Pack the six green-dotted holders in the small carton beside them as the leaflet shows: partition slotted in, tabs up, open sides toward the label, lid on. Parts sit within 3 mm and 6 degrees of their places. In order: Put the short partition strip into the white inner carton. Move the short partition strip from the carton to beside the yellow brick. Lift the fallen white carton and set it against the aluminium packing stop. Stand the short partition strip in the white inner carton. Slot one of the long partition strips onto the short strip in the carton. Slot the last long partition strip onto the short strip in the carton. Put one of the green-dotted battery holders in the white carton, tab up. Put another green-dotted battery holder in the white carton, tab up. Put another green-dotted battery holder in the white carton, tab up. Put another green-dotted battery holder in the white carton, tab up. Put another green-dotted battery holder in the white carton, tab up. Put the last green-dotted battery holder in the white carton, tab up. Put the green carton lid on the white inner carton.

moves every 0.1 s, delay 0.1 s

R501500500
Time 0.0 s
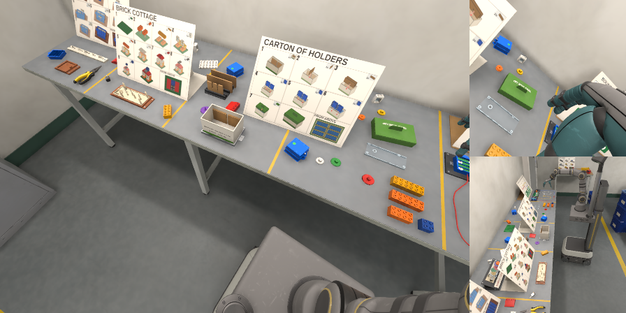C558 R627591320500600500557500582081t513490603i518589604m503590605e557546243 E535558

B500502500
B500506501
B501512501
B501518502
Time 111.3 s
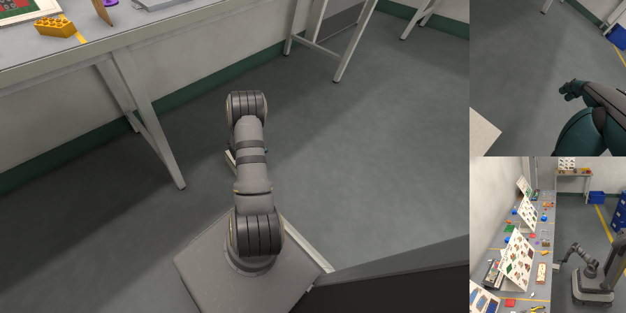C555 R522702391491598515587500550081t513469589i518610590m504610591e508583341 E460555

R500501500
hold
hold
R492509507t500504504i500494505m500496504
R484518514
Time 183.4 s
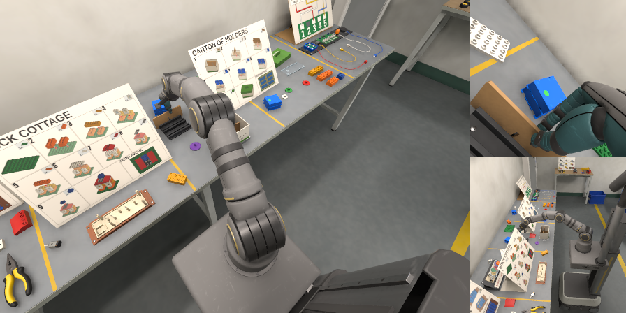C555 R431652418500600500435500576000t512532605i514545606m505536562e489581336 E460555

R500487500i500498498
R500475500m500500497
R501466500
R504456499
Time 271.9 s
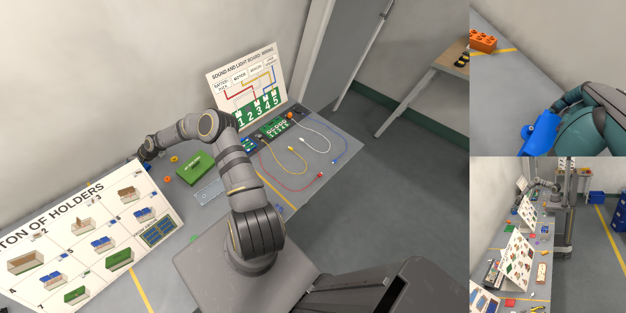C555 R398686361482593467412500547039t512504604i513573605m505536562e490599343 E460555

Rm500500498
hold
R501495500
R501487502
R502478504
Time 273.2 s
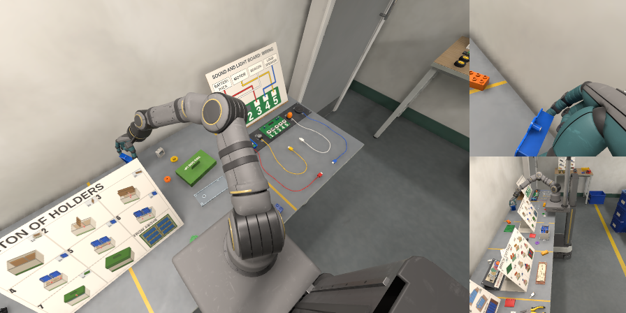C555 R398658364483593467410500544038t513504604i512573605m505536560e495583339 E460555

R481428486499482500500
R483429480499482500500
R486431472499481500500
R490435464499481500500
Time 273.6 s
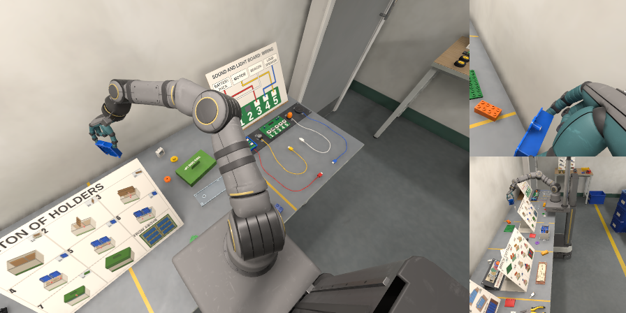C555 R392632359491593464403500525037t513505604i513573605m505536560e491580336 E460555

R494440456500481500500
R498446449499481500500
R502451443499481500500
R505458438499481500500
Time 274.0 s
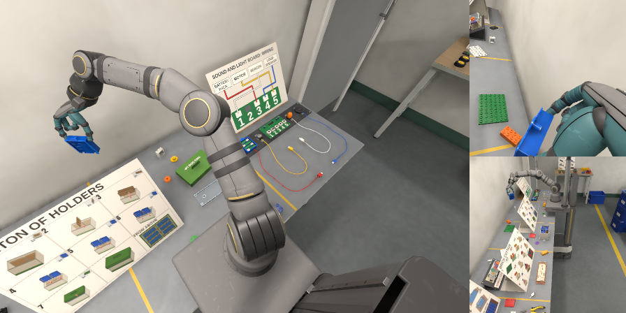C555 R389608342500593462400500498037t513505604i513573605m505536560e486574329 E460555

R509466434500482500500
R512473430499483500500e509481487
R514478429499483500500e511482488
R516482428499484500500e510484488
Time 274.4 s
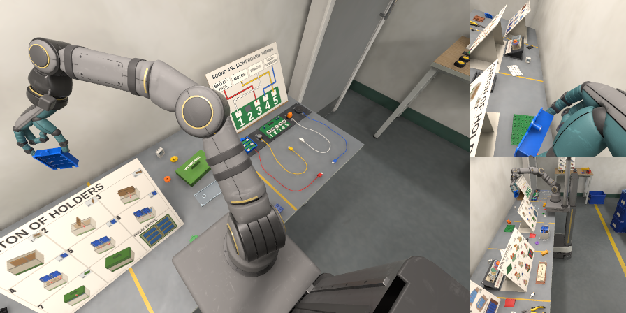C555 R392597321508593463402500479037t513505604i513573605m505536560e488568325 E460555

R517486428499484500500
R519490428499485499500
R520492428499486499500
R521494428499486500500
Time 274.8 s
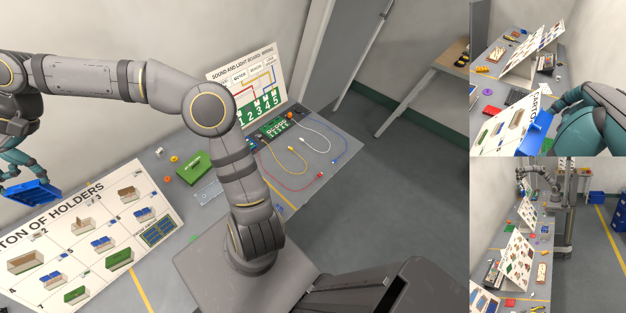C555 R398592295515592465408500460037t513505604i513573605m505536560e491562320 E460555

R522496428499486500500
R522498429499487500500
R522498431499487500500
R520499439500489500500
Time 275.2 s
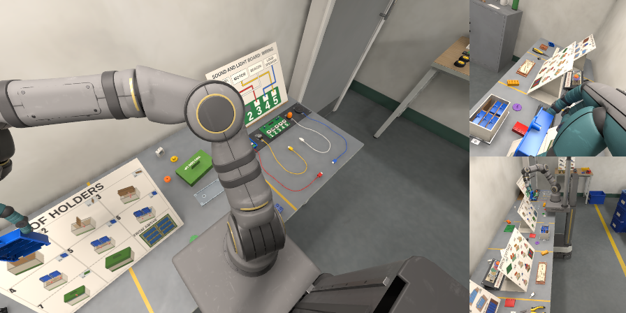C555 R405590269521592468416500445037t513505604i513573605m505536560e493557314 E460555

R516499451500491500500
R511499468500494500500
R505499484499497500500
R502499496
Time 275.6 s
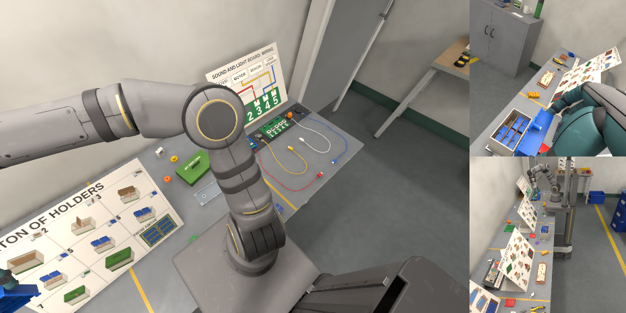C555 R412590250525592471423500436037t513505604i513573605m505536560e492555309 E460555

hold
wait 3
R500499502
hold
hold
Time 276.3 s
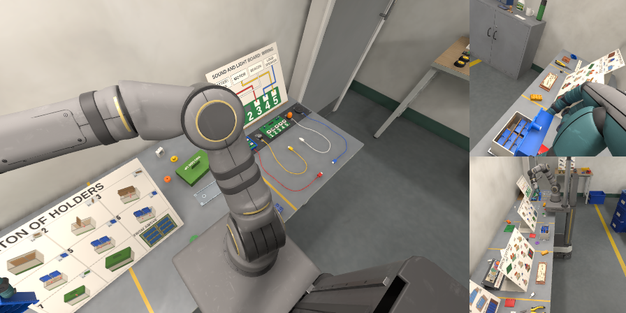C555 R412590249525592470424500435037t513505604i513573605m505536560e492555309 E460555

hold
hold
B496505500
B488514500
B480525500
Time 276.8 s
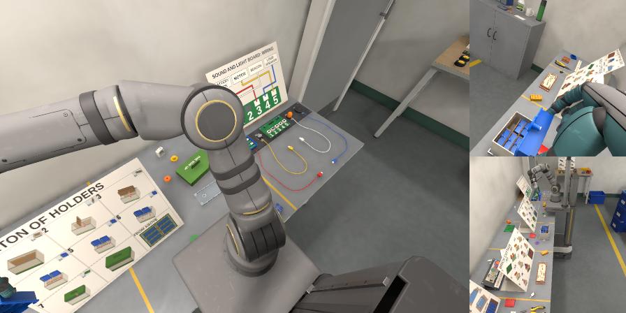C555 R412590249525592470424499435037t513505604i513573605m505536560e492555307 E460555

B472534499
B466542499
B461547499
B459551500
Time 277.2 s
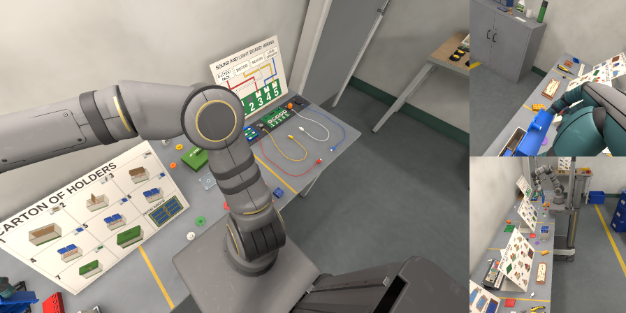C555 R412590249525592470424500435037t513505604i513573605m505536560e492555311 E460555

B458552500
B459550500
B462546499
B467541499
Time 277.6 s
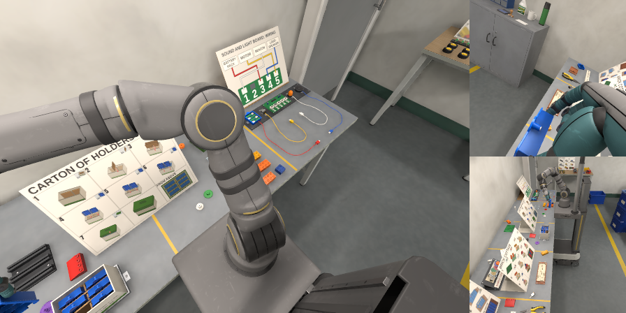C555 R412590249525592471424500435037t513505604i513573605m505536560e492555309 E460555

B473533500
B481523500
B490513500
hold
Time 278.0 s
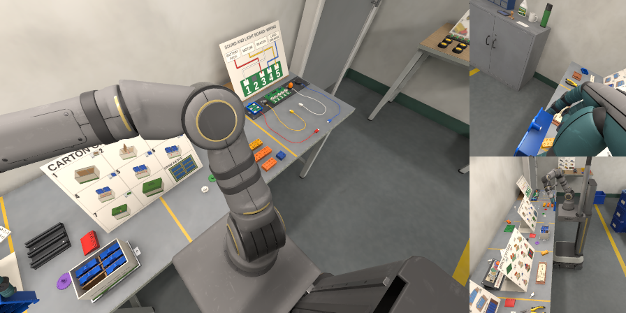C555 R412590250525592471424500435037t513505604i513573605m505536560e492555310 E460555

hold
hold
hold
hold
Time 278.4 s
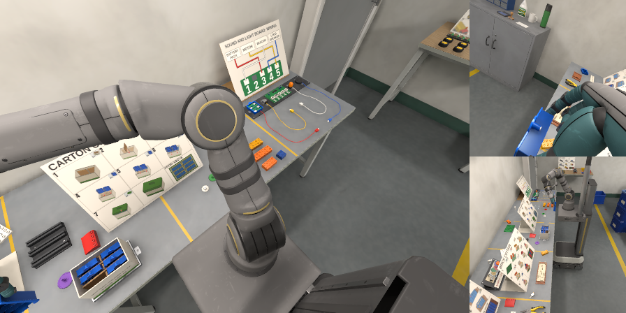C555 R412590249525592470424500435037t513505604i513573605m505536560e492555309 E460555

hold
hold
R495508506
R490518512
R485535518
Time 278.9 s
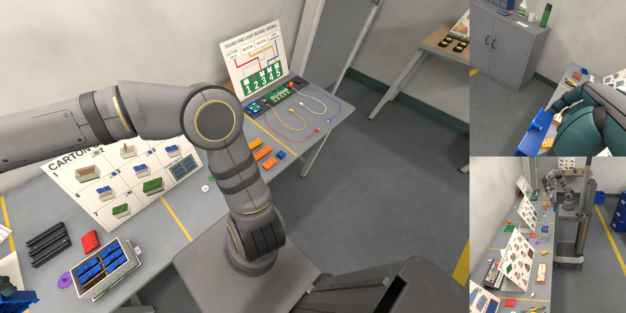C555 R411591250525592470424500435037t513505604i513573605m505536560e491555309 E460555

R483549521
R484561520
R486566518500500500500
R488569516
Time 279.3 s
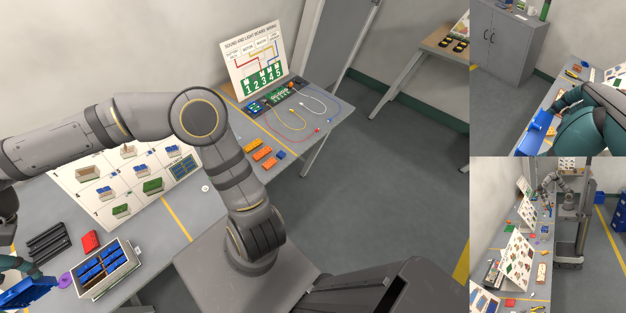C555 R404612257525592470424500435037t513505604i513573605m505536560e485562316 E460555

R490569514
R491568513
R492564511
R494553509
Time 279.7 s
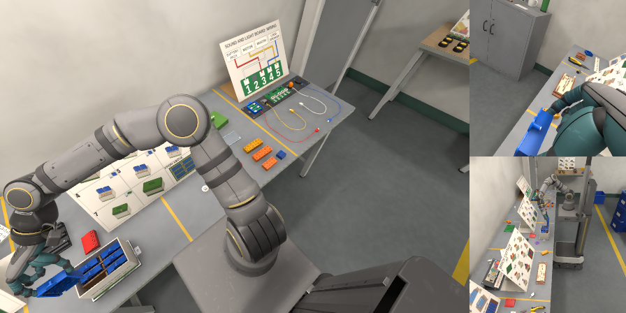C555 R401637262526592470424500435037t513505604i513573605m505536560e477572321 E460555

R496539507
R498522504
hold
hold
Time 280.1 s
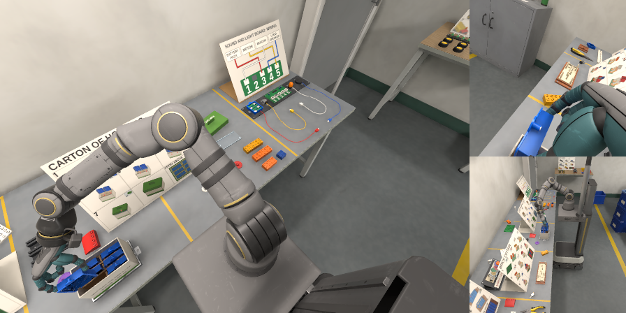C555 R400648263526592470424500435037t513505604i513573605m505536560e474577323 E460555

hold
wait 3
R501498500
hold
hold
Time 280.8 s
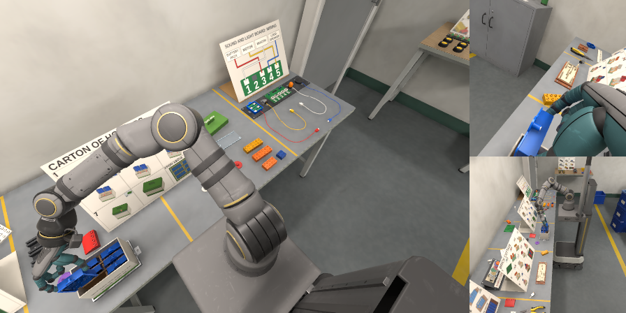C555 R400647263525592470424500435037t513505604i513573605m505536560e474577323 E460555

hold
R504505500499499501500t501504500i500496500
R506512499498498503500i500495500m500501499
R507517499497498504500t501505500m500501498
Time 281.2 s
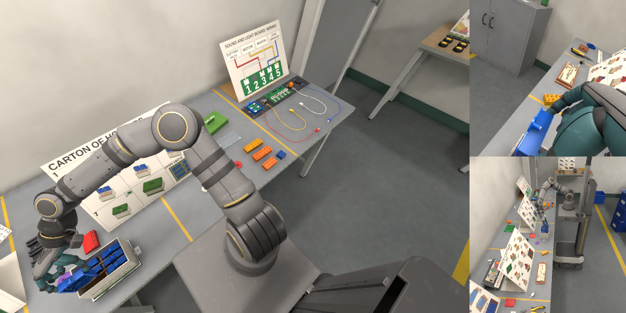C555 R400648263525592470424499435037t513505604i513573605m505536560e474577323 E460555

R504517500497499504500
R502516501497500503500
R501514501m500500499
R501512501
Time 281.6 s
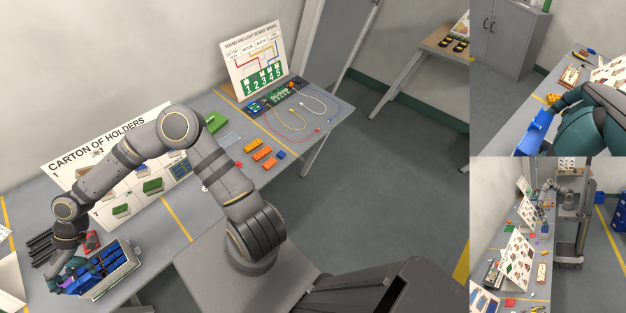C555 R401655262521592467425493434037t514505604i513572605m505537558e474582327 E460555

R501509500
R500508500
R500506500
R500505500501500499500
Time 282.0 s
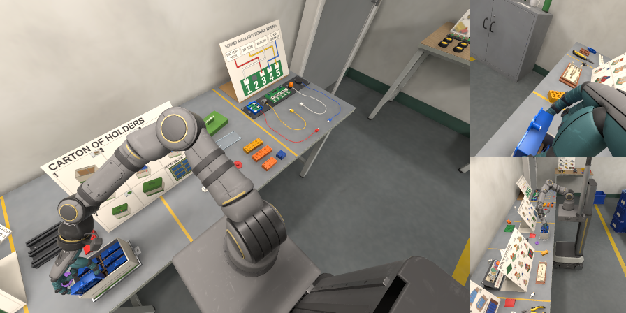C555 R401659262521592467425493434037t514505604i513572605m505537558e473584327 E460555

R499503499502500497500
Rt499504500
R499500500
R500500501501500500500
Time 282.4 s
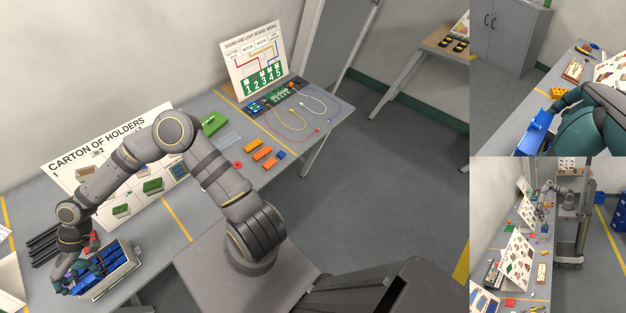C555 R401660262524592468425496434037t513505604i513572605m505537558e471584326 E460555

hold
hold
R497505503496501494500
R494511506492501489500
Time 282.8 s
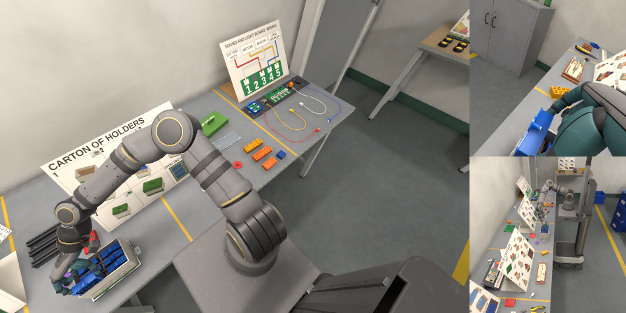C555 R401660262524592469425497434037t513505604i513572605m505537558e471583325 E460555

R493515508489500486500t500503500i500496500
R494513507488500488500m500500501
R497508505
Ri500497501
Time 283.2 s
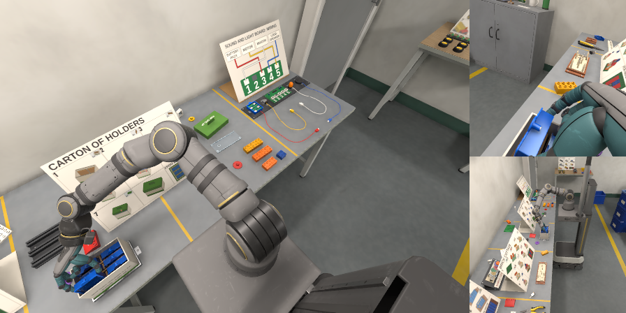C555 R399665264538582457425500434038t513505604i512572605m505537558e467595326 E460555

R503499498504500504500
R505498495508500507500t500502500i500498500
R505498496508500507500t500501500i500499499
Rt500499500i500500499
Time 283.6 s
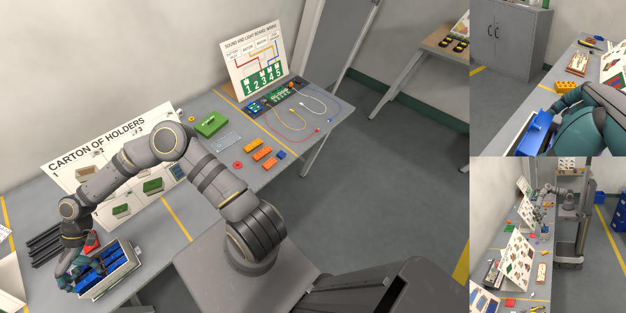C555 R400665263533586462425500434038t513504604i512573605m505537558e468591326 E460555

Rt500498500i500501500
Rt500498500i500502500
Rt500497500i500503500
R501499500i500503500m500500501
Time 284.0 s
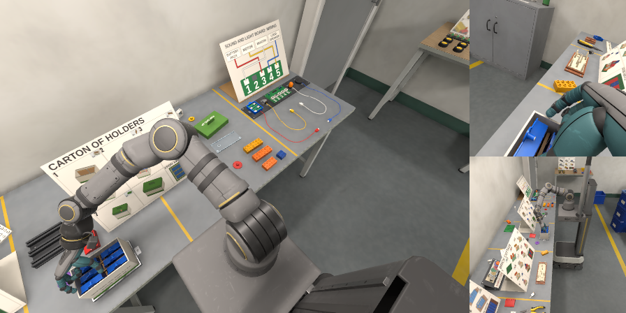C555 R400665263532587463424500434041t513502604i512575605m505537558e468590326 E460555

Rt500499500m500500502
Rm500500503
hold
Rm500500502
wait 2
R500490501
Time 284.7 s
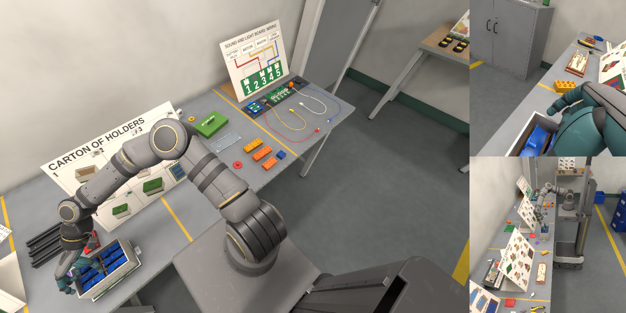C555 R400665263532587463424500434043t513501604i512577605m505537562e468590326 E460555

R502481503t500504500i501496500
R510476516501504501500t500510500i501490500
R521480532502508502500t499513500i500486500e535477517
R532487549504513503500t500512500i500486500e550475523
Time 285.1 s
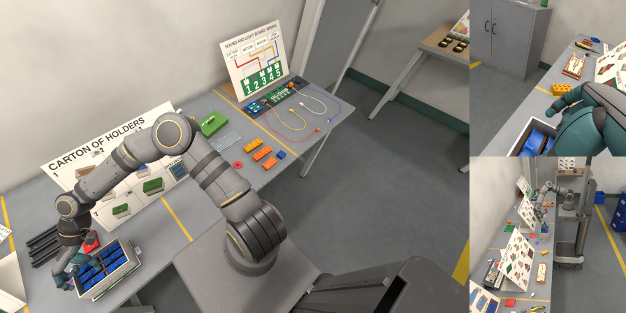C555 R401659266530588463423500436035t513507604i513571605m505537562e471587327 E460555

R539493559504515503500t500510500i500488500
R544497563505516503500t500508500i500489500
R547498562505516502500t500508500i500496500
R549499560505516502500t500509500i500496500
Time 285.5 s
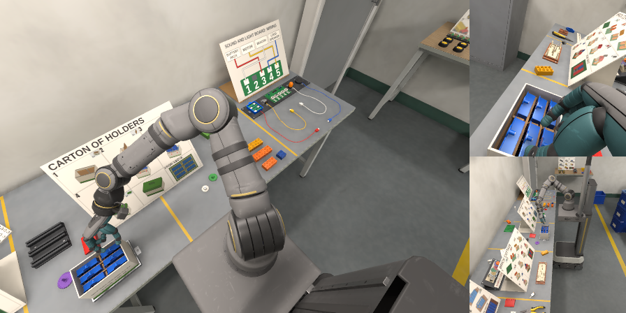C555 R414656286519591463412499452016t513518604i513556605m505537562e490578334 E460555

R550500559505516502500t500501500i500497500
R551500559506516501500t501508498i502488497m500500499
R552501558506516501500t500502500i500498500m500499500
R552501558506516501500t501506499i501495499
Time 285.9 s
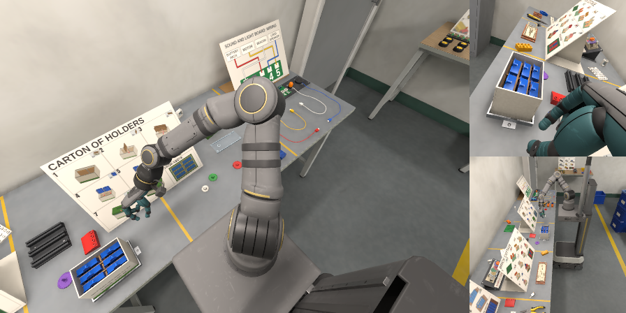C555 R432656307510594466404499471005t513525604i514549604m505537562e514571334 E460555

R552502558505516501500t501514496i501489496m500500498
R551502559506516500500t499498501i499503501m500500501
R550503559506516500500t500505499i500496499m500500499
R548503560506517499500t499493503i498509503m500500502
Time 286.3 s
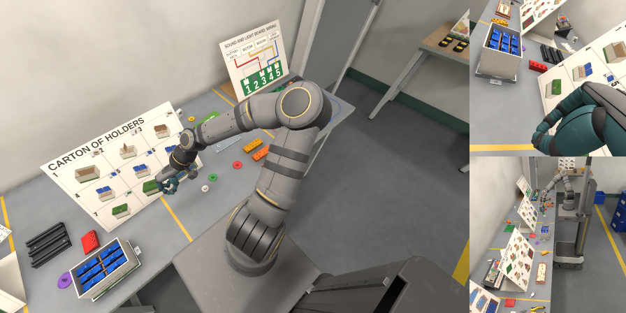C555 R450657328502596472400499490000t513531603i514546604m505536561e534569327 E460555

R545504562506517499500t500496501i499506501
R543504564506517499500
R540505566506517499500
R535506568506517499500
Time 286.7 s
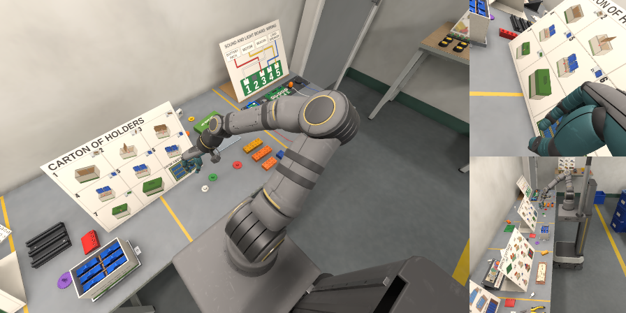C555 R466659350497598479401500511005t513527604i513552605m505537563e545570321 E460555

R530507570506517498500
R524507572507517498500
R519507573507517497500
R512507574506517497500
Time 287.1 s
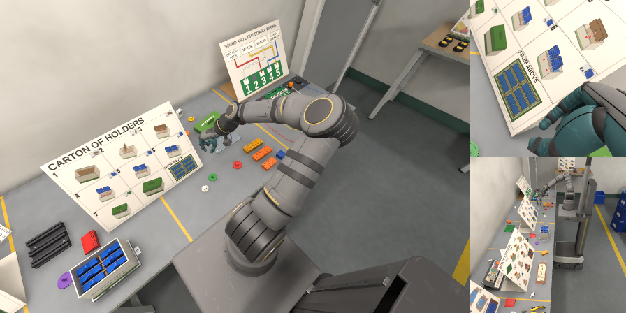C555 R476661375495599487405500532006t513526604i513553605m505537563e547574323 E460555

R506508575506516497500
R499508576506516497500
R493508576506515497500
R487508574505515497500
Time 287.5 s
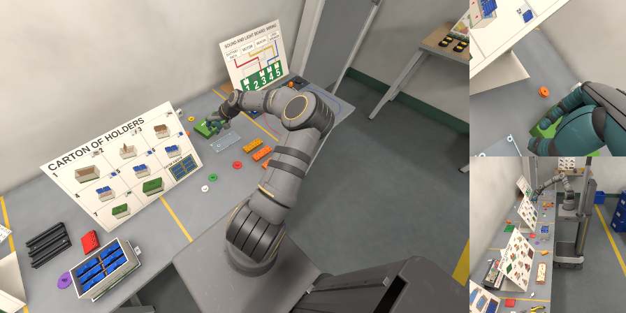C555 R479664405497600494414500552006t513526604i513553605m505537563e537582335 E460555

R484508569505513497500
R485506557504511497500
R488505542504508498500
R492502524503505499500
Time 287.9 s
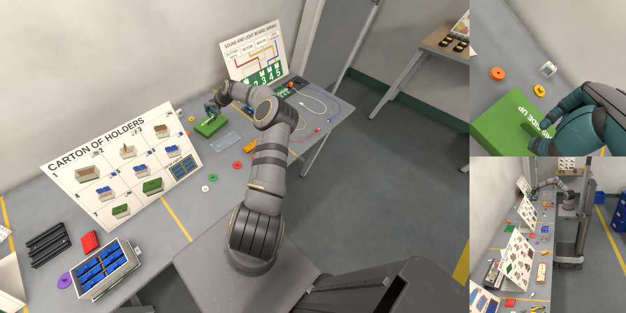C555 R475667425499600498422501562006t513526604i513553605m505537563e526590343 E460555

R495501511
hold
hold
hold
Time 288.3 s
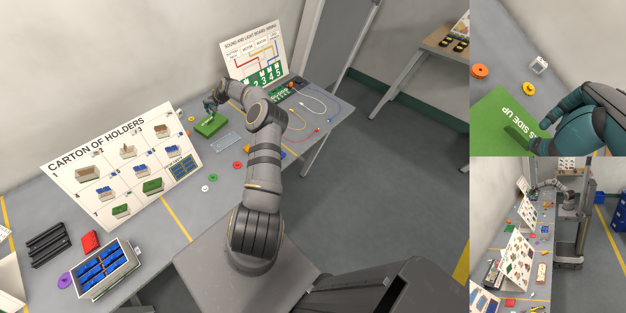C555 R474667429500600500424500565006t513526604i513553605m505537563e521594345 E460555

hold
hold
R499500499
hold
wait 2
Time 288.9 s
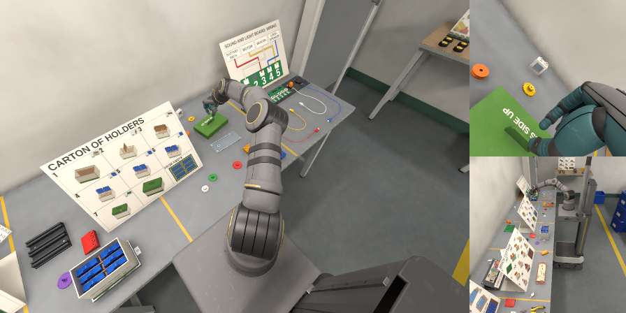C555 R473667429500600500424500565006t513526604i513553605m505537563e521594345 E460555

R497512502
R496524503500499500500
R496529503
R497524502
R499516500
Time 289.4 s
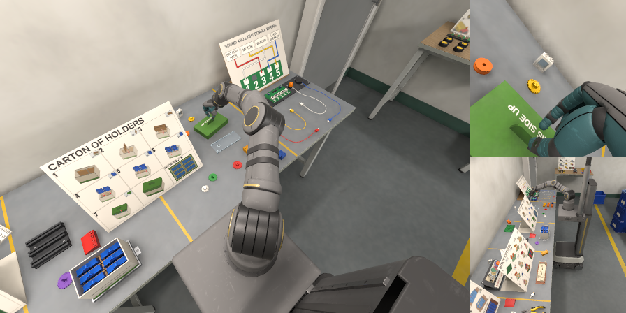C555 R472674430500600500423500564006t513526604i513553605m505537563e520599346 E460555

R500511500
R500506500
hold
hold
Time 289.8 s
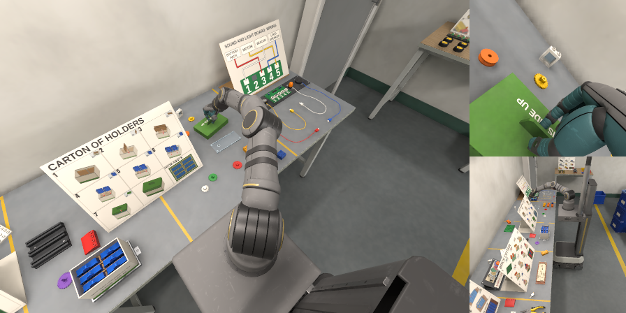C555 R472679430500600500423500564006t513526604i513553605m505537563e519602347 E460555

hold
Rt500504500i501496500
hold
hold
Rt500504500i500496500
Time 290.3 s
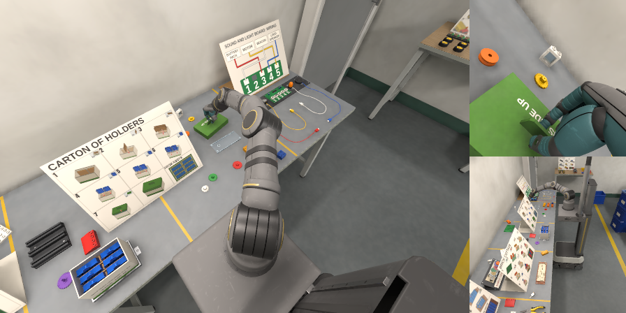C555 R472679430500600500423500564001t513530604i514549605m505537563e519602347 E460555

hold
Rt500503500i500496500
Rt499504500i500496500
Rt500503500i500501500
